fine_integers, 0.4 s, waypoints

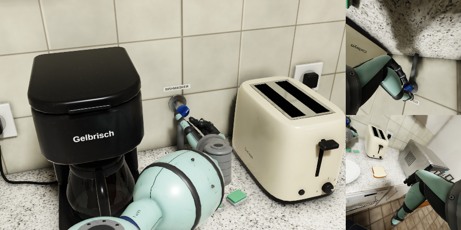R 380 56 1165, 0 0 -100, 100 0 0, 96, tips 15 -12 123, 21 106 124, 4 106 125, -13 107 122. L 742 633 1011, 51 83 24, -70 23 68, 23, tips 17 -6 125, 20 -44 118, 5 -44 116, -9 -31 78. Camera 73 291 1445, 76 44 -48, 49 -87 -2
38015,5583,116474,22210,22196,-23,9600,1492,-1202,12307,2112,10563,12425,394,10632,12533,-1256,10667,12163,74231,63301,101123,-1812,14832,14908,2280,1718,-626,12485,2031,-4363,11823,476,-4450,11625,-886,-3053,7768

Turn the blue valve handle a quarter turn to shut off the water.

38004,5577,116473,22210,22198,-13,9600,1492,-1200,12307,2112,10562,12425,393,10631,12533,-1256,10666,12164,75318,64846,101330,-1801,14835,14909,2260,1716,-626,12486,2030,-4349,11814,484,-4412,11617,-885,-3060,7768
